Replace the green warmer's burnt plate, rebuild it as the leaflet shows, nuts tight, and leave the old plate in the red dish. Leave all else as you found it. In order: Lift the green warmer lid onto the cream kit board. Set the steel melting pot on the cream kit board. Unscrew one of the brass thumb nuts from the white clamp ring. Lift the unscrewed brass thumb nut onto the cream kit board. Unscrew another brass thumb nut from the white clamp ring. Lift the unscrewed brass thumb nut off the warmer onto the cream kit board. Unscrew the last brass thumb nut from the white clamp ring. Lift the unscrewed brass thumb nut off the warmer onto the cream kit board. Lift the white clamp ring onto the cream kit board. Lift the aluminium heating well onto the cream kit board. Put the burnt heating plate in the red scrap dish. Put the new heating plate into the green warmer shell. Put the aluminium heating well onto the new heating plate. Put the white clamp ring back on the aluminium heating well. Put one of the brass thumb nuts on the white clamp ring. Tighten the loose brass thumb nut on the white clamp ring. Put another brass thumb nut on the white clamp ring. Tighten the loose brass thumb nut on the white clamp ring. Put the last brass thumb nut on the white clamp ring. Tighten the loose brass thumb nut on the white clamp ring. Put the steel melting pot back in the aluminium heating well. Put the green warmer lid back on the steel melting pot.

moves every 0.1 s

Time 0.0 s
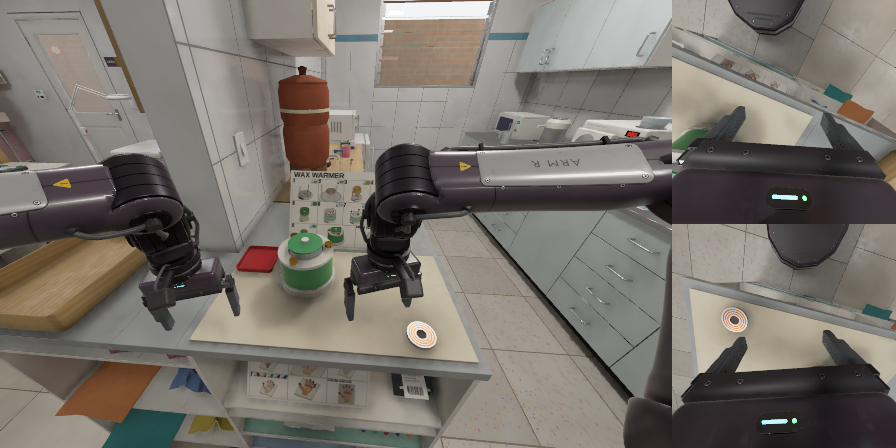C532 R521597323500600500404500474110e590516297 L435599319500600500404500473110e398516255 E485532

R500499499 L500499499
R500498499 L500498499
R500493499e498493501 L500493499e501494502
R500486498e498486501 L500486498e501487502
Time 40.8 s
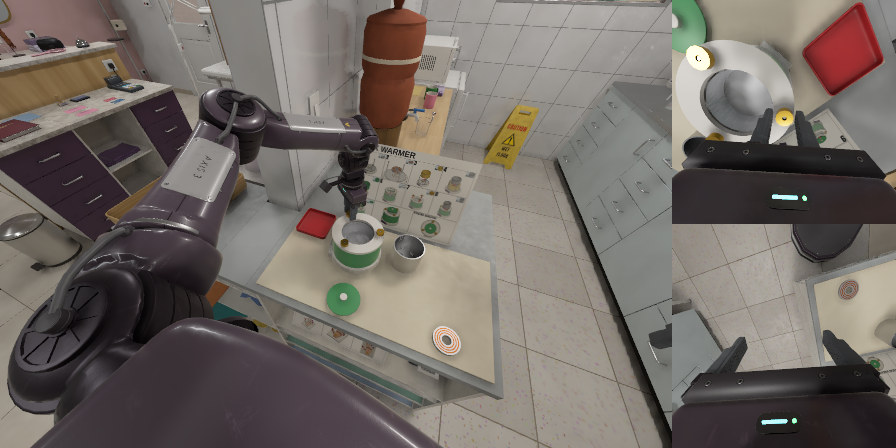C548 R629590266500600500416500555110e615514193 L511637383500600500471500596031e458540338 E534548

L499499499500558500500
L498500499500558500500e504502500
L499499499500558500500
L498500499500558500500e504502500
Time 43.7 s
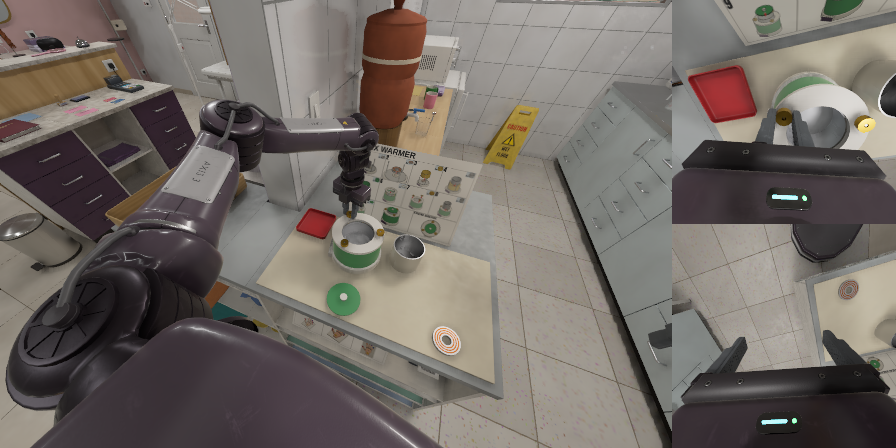C548 R629590266500600500416500555110e615514193 L511637383500600500585500447022e456545338 E534548

L499499499500442500500e502505501
L499499499500442500500e504500500
L499499499500441500500
L499499499500442500500e504501500
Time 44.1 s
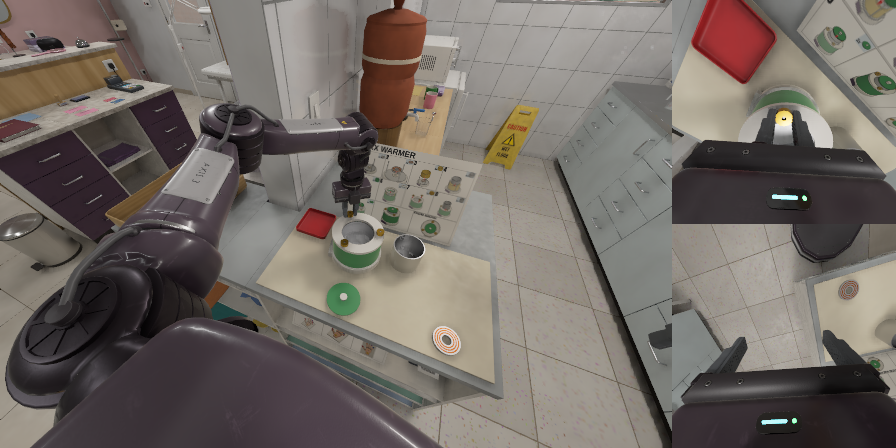C548 R629590266500600500416500555110e615514193 L511637383500600500594500534022e456546338 E534548

L499499499500442500500e505499500
L499499499500442500500e504499500
L499499499500442500500e504500500
L499499499500442500500
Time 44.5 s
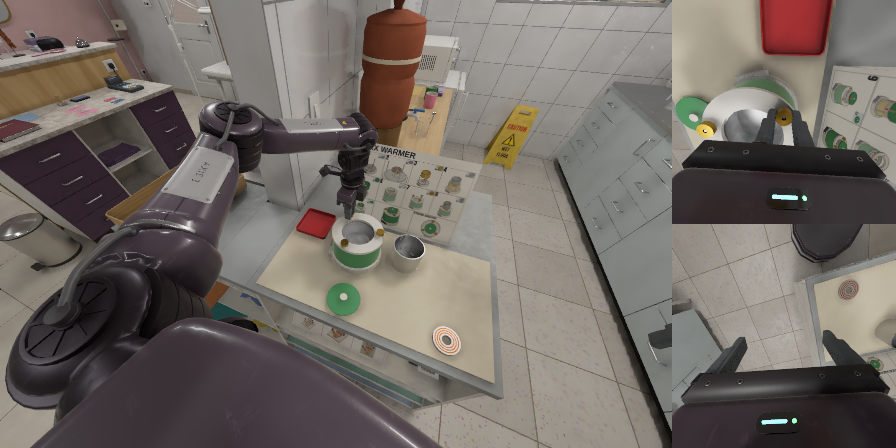C548 R629591266500600500416500555110e615514193 L511637383500600500533500594022e456546338 E534548

L499499499500441500500e504500500
L499499499500441500500
L499499499500442500500e504500500
L499499499500442500500e505499500
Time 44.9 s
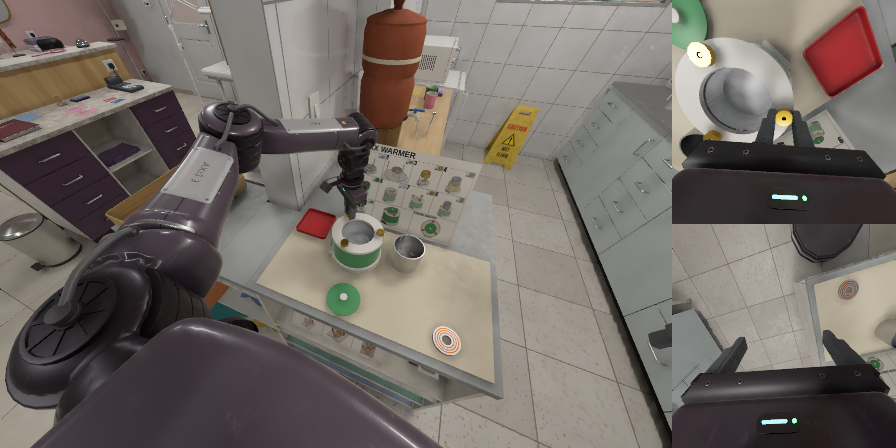C548 R629590266500600500416500555110e615514193 L511637383500600500447500585022e456546338 E534548

L499499499500442500500e505501500
L499500499500442500500e505500500
L499499499500446500500
L499498499500466500500
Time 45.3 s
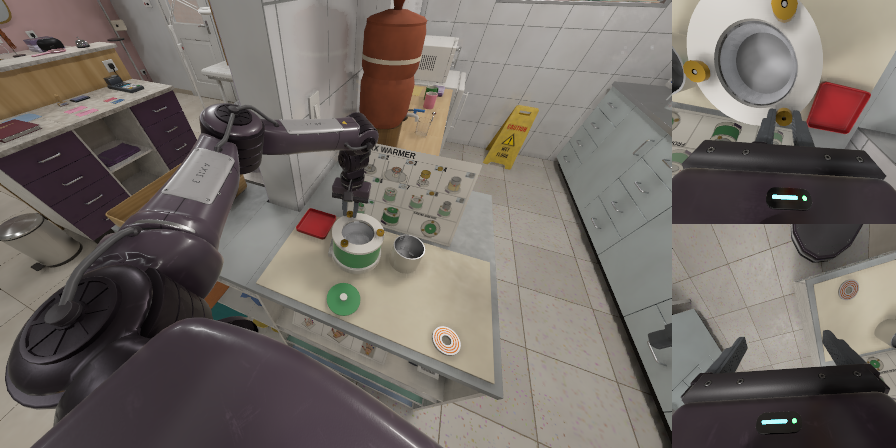C548 R629591266500600500416500555110e615515193 L511637384500600500402500519022e456546338 E534548

L499497499
hold
hold
hold
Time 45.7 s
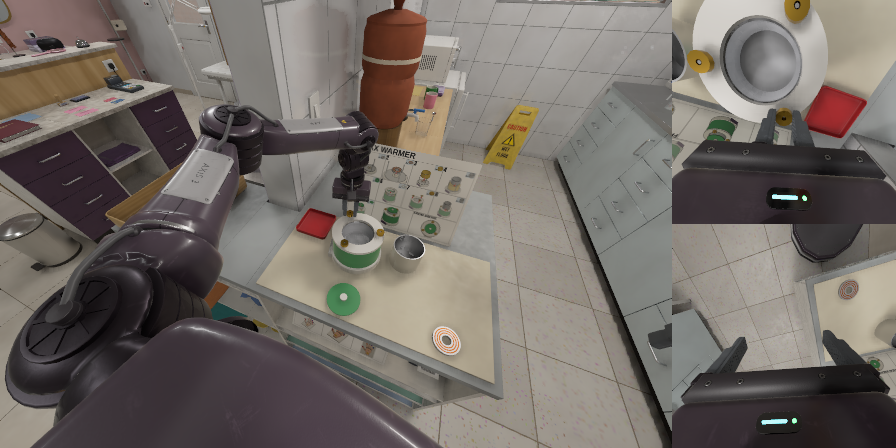C548 R629591266500600500416500555110e615515193 L511637384500600500401500515022e456547338 E534548

L499491498
L498483498500501500500e502487499
L493482493500509500500e496481498
L488486487500520500500e489485498
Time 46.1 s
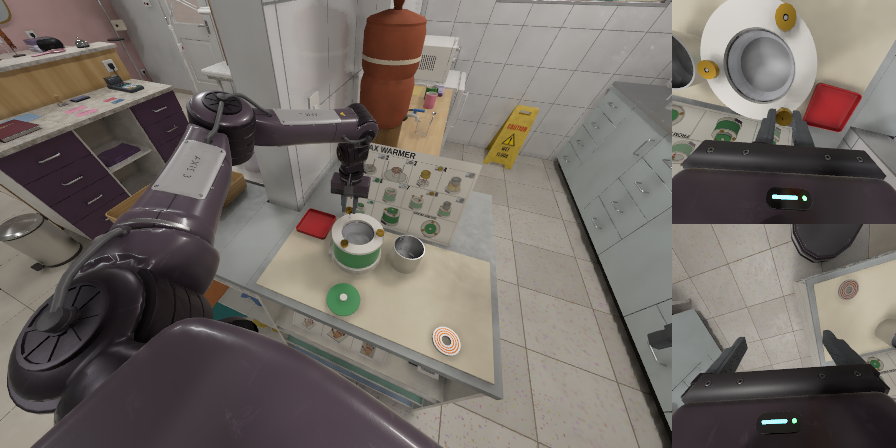C548 R629591266500600500416500555110e615514193 L509631382500600500403500525022e453541338 E534548

L481493481500532500500e478489497
L477499477500541500500
L475505475499544500500
L475508475499545500500
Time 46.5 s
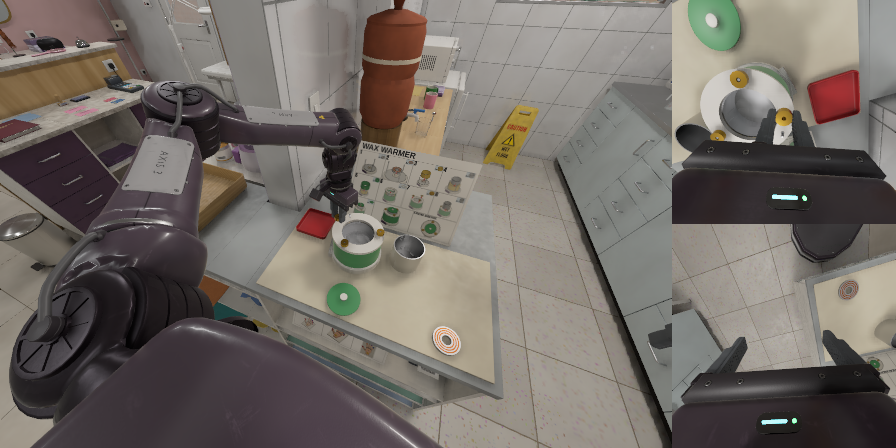C548 R629590266500600500416500555110e615515193 L500631372500600500437500577022e441538336 E534548

L475509475500545500500
L476510475500545500500
L476512474500545500500
L476513474500545500500
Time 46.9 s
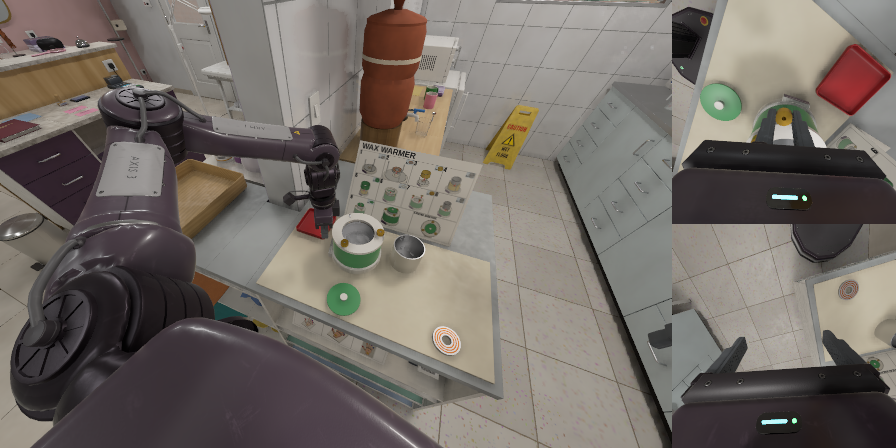C548 R629591266500600500416500555110e615514193 L489637361500600500501500600022e428539332 E534548

L476515474500545500500
L476517475500545500500
L475519475500546500500e478516490
L475522475500546500500e478521489
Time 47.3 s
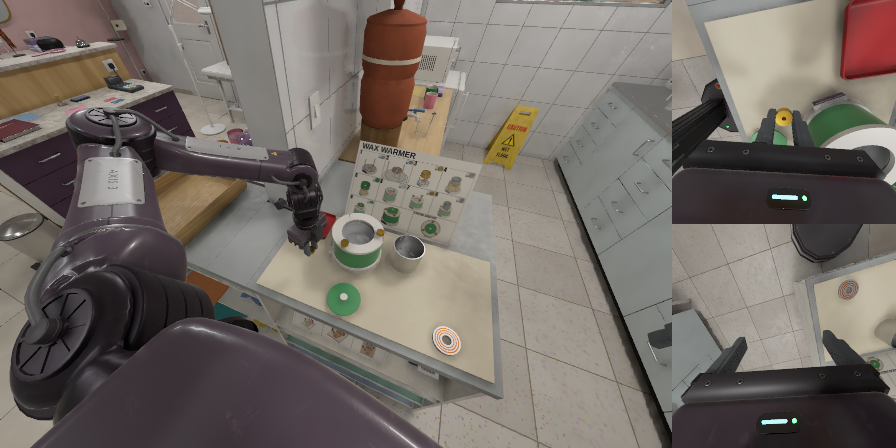C548 R629591266500600500416500555110e615514193 L479645350500600500566500576022e417544328 E534548

L476526475500545500500e478521488
L477530476500543500500e481518489
L481532480501535500500e488514492
L486532485501526500500e495511496
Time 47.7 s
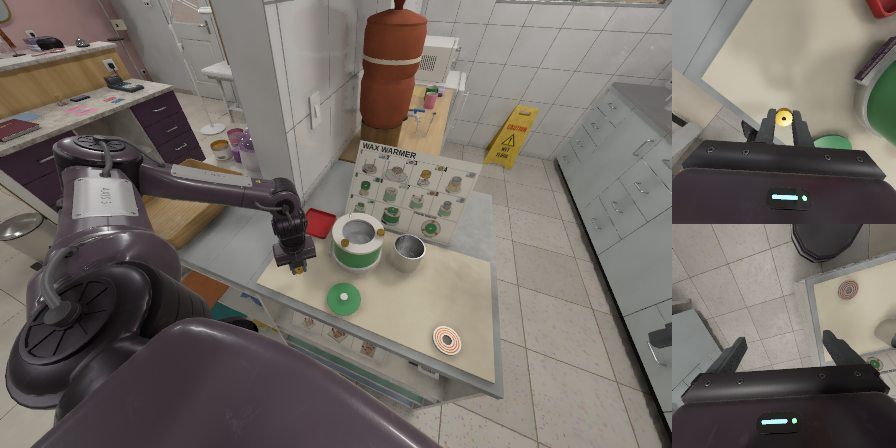C548 R630590266500600500416500555110e615514194 L470658341500600500596500526022e409551322 E534548

L492527491500515500500
L497521496500506500500
L499514499
L500509499500501500514
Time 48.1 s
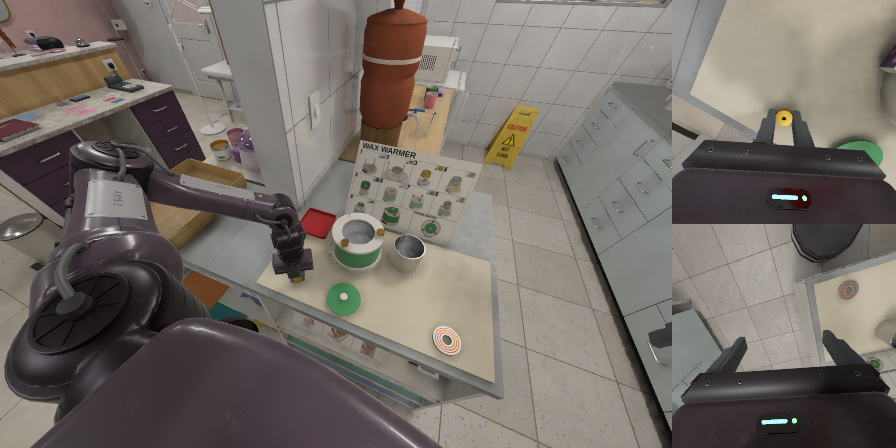C548 R630590266500600500416500555110e615514194 L469667339500600500599500517022e410554323 E534548

hold
hold
L499499499
hold
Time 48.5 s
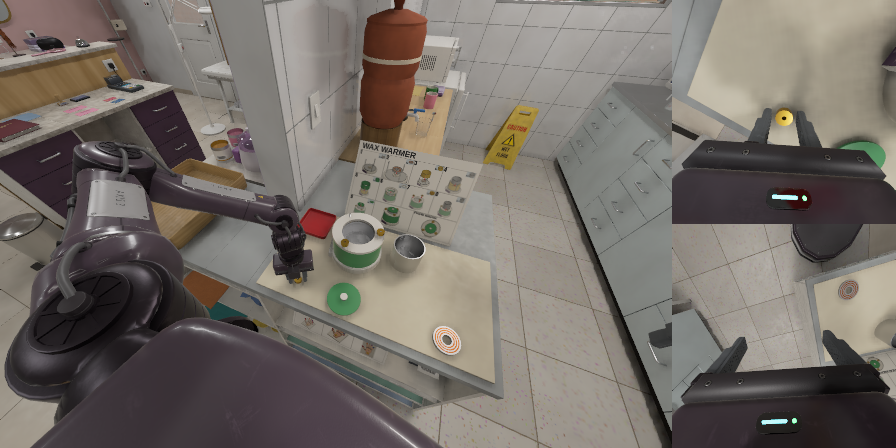C548 R630590266500600500416500555110e615514194 L469668339500600500599500516036e411555324 E534548

hold
hold
hold
L500490499
L500480499
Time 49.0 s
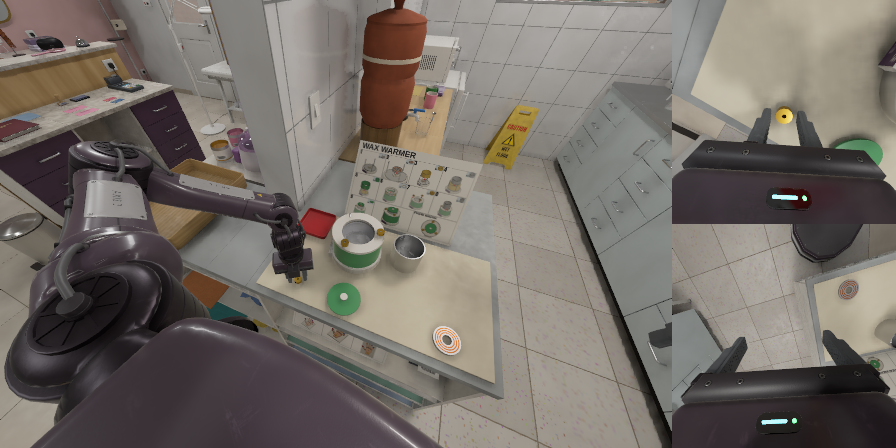C548 R630590266500600500416500555110e615514193 L469665339500600500599500517036e410554323 E534548

L503469500500505499500
L506461501500513500500
L512458504500526500500
L518460506500538500500
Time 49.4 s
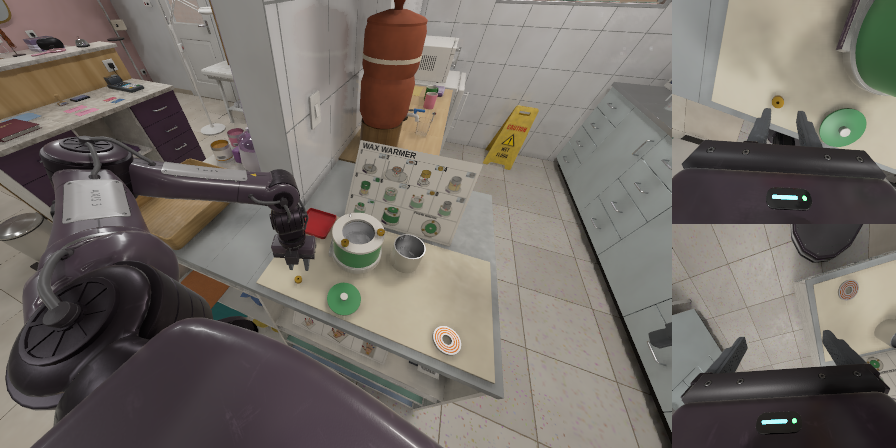C548 R630590266500600500416500555110e615514194 L473648341501600500599499487036e407551321 E534548

L521466508500544501500e517487513
L522473508500546501500e521485515
L522477508500546500500
L522480507500546500500
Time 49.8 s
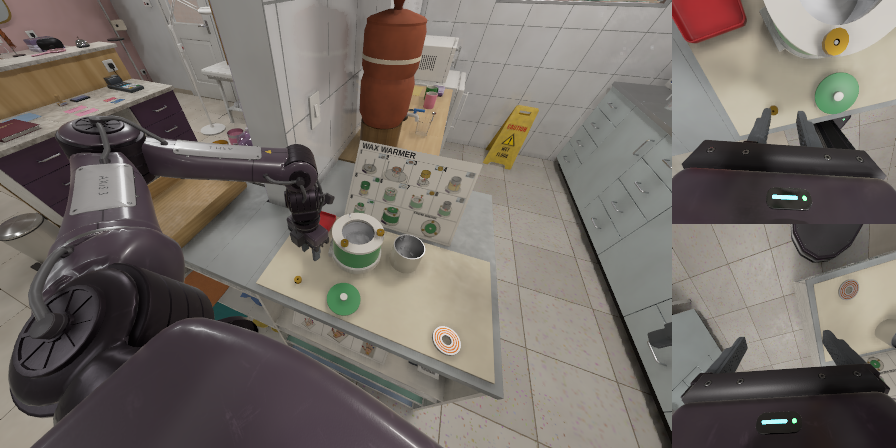C548 R630591266500600500416500555110e615514194 L483637345500600500567500426036e414546326 E534548

L522483507500547500500
L521485508500547500500
L522487508500546500500e525487511
L522489507500547500500e525487510
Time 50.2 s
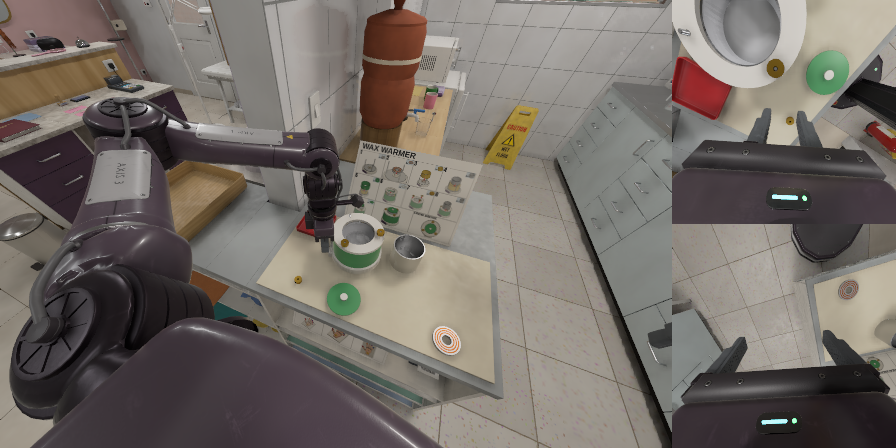C548 R630591266500600500416500555110e615515193 L493631349500600500501500400036e423541331 E534548

L522490508500547500500e523488508
L522493508500546500500
L522496508500546500500
L520499507500545499500
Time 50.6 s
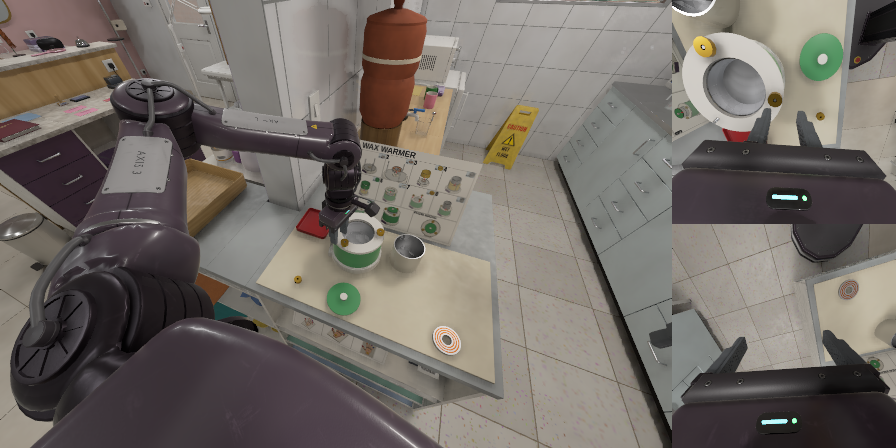C548 R629590266500600500416500555110e615514193 L503628353500600500435500424036e434537334 E534548

L514504505500533499500
L507507502500518500500
L502505500500508500500
hold
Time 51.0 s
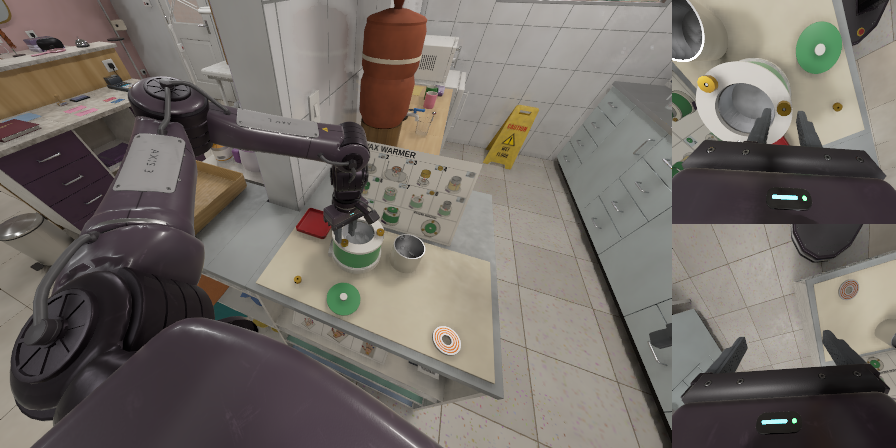C548 R629590266500600500416500555110e615514193 L506630354500600500418500443036e438536335 E534548

L499499499
hold
hold
L499506499
L499512499
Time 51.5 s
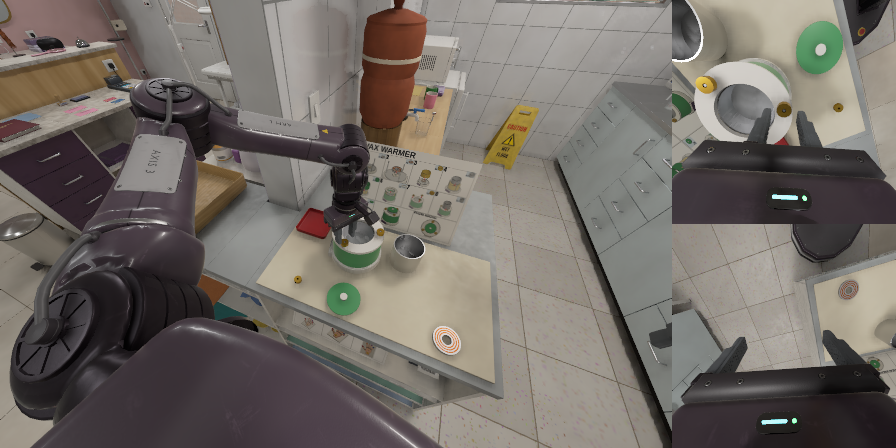C548 R629590266500600500416500555110e615514193 L506632354500600500418500443036e439537335 E534548

L499514499
L499511500
L499509500
L499507499
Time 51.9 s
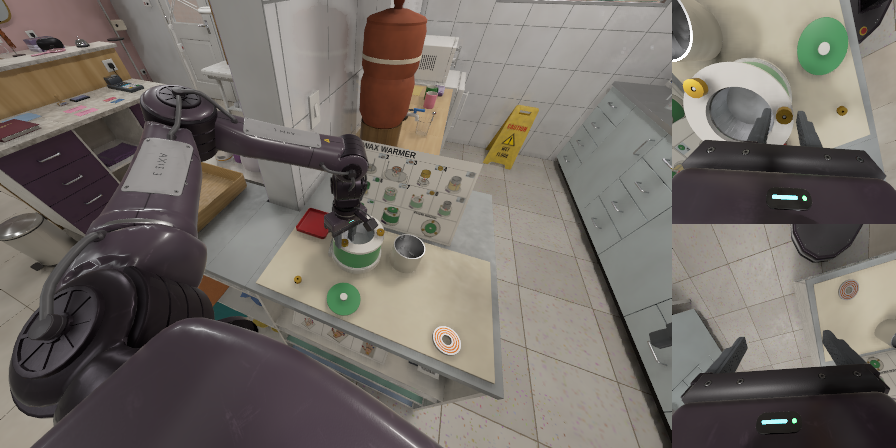C548 R629590266500600500416500555110e615514193 L506637354500600500418500443036e440539336 E534548

L499504499
hold
hold
L499499499501500500476
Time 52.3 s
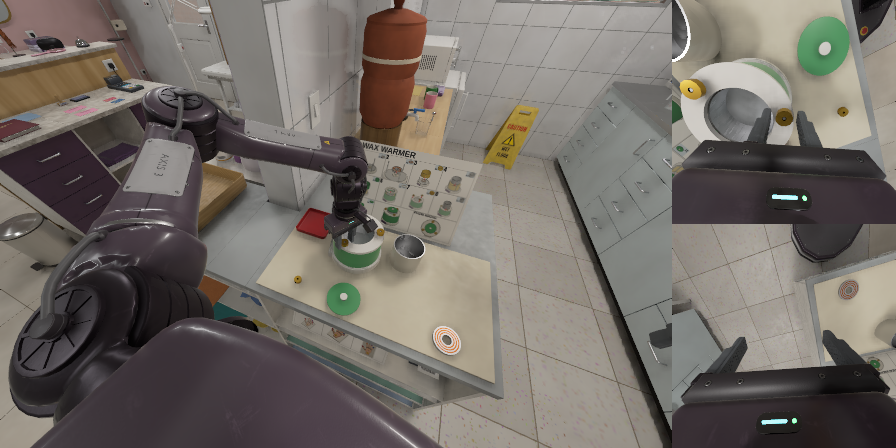C548 R629590266500600500416500555110e615514193 L506638354500600500418500443036e440540336 E534548

hold
hold
hold
hold
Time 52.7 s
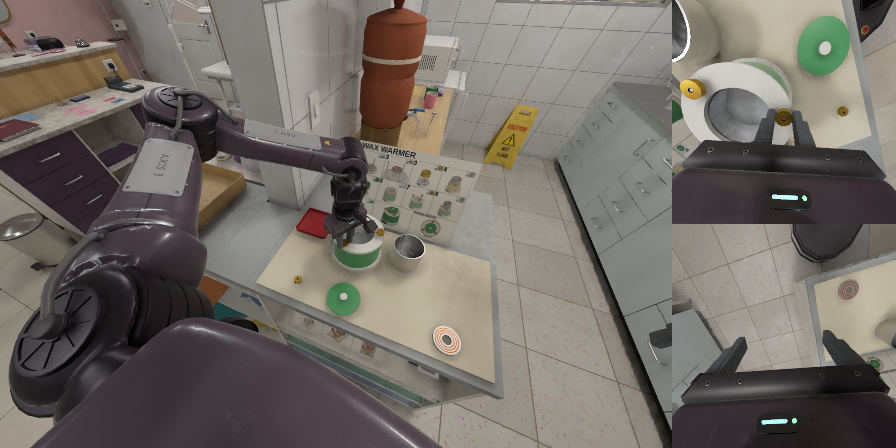C548 R629590266500600500416500555110e615514193 L506638354500600500418500443025e440540336 E534548

hold
hold
hold
L499499499500485500500e503501501
L499499499500468500500
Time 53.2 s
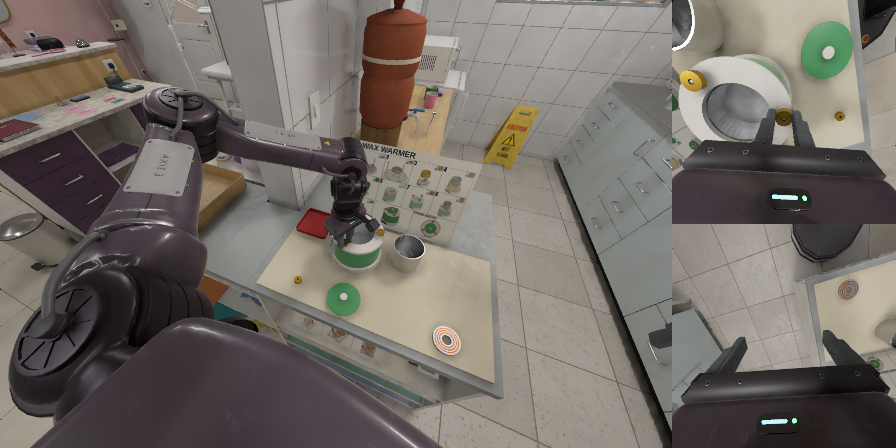C548 R629590266500600500416500555110e615515193 L506638354500600500428500430024e440540336 E534548

L499499499500454499500
L499499499500446499500e501507501
L499499499500443500500
L499499499500442500500
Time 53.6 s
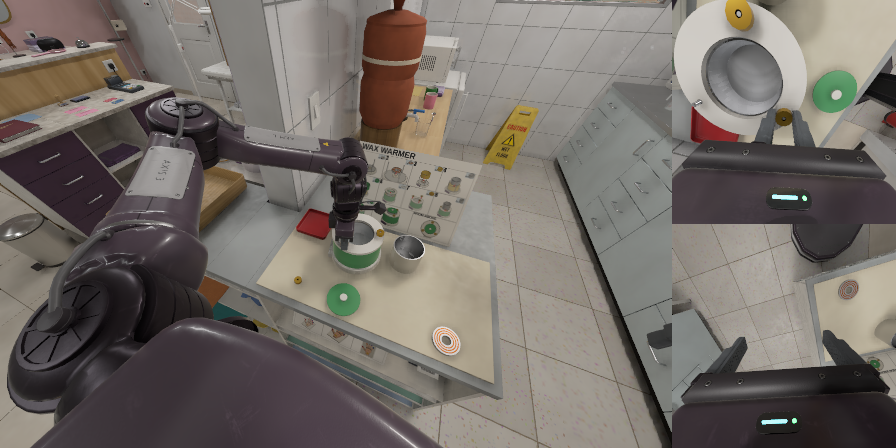C548 R629591266500600500416500555110e615515193 L506639354500600500502500400024e439543336 E534548

L499499499500441500500e502504501
L499499499500442499500e503497500
L499499499500442499500
L499499499500442500500e504502501
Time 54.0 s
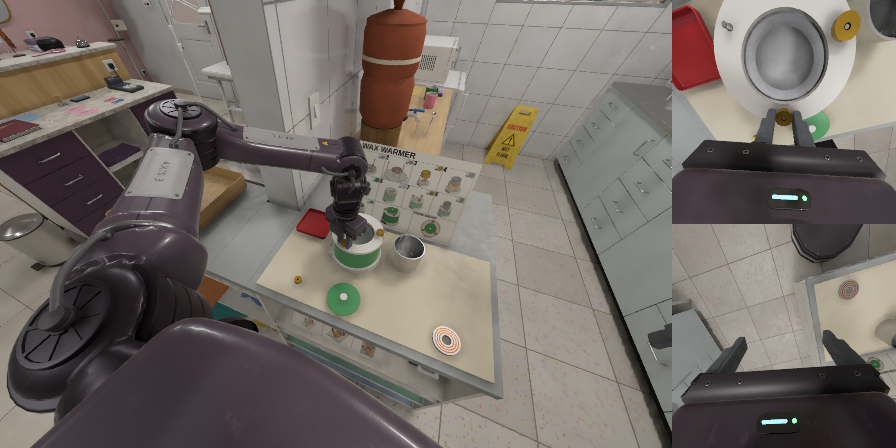C548 R629591266500600500416500555110e615515193 L506638354500600500580500440024e438544336 E534548

L499499499500442500500e505499501
L499499499500442500500
L499499499500441500500e502497500
L499499499500441499500
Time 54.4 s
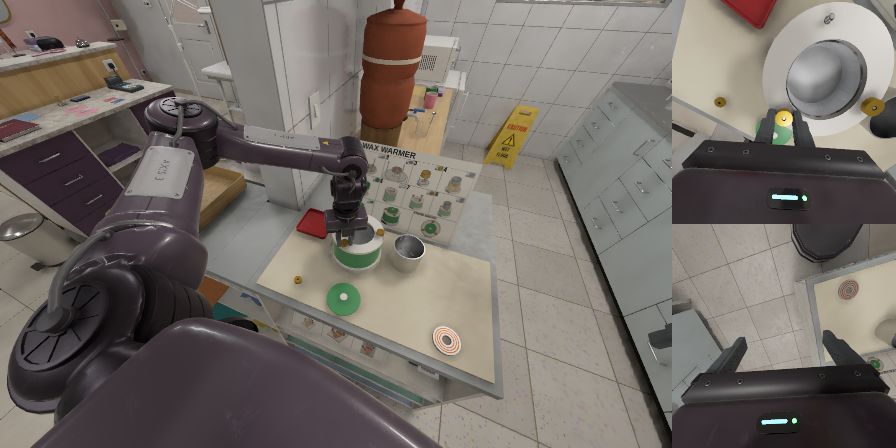C548 R629590266500600500416500555110e615514193 L506638354500600500597500525024e439543336 E534548

L499499499500442499500e502501500
L499499499500442499500e504496500
L500499499500442499500
L500499499500442500500e501503501
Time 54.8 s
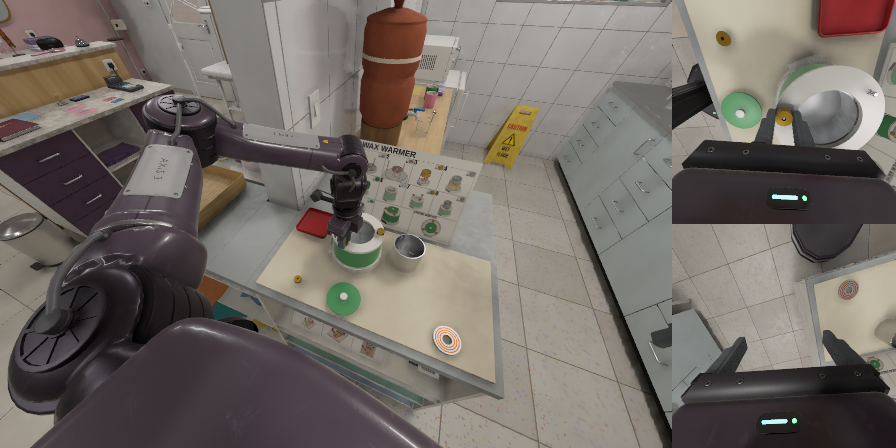C548 R629589266500600500416500555110e615514193 L506637354500600500542500591024e439542336 E534548

L500499499500441500500e502498501
L500499499500441500500
L500499499500442500500e502502501
L500499499500442499500e502497500
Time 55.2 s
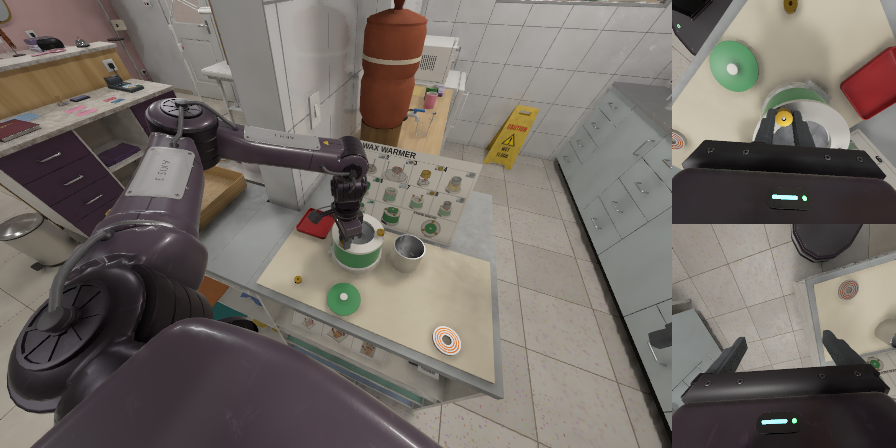C548 R629590266500600500416500555110e615514193 L506638354500600500455500589024e439544336 E534548

L499499499500442499500
L499499499500446500510
L499499499500467500507
L500499499500493499500
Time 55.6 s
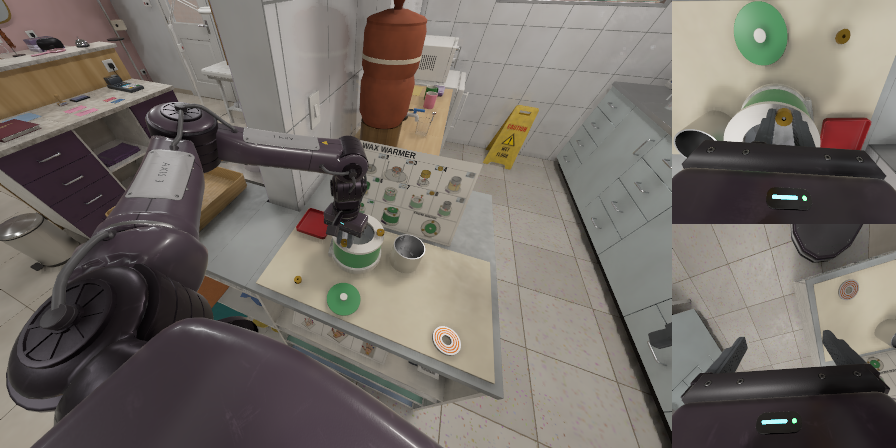C548 R629590266500600500416500555110e615514193 L506638354500600500411500546024e438545336 E534548

L500499499500516500500
L499499499500532500500e503492500
L499499499500545500500
L500499499500554499500
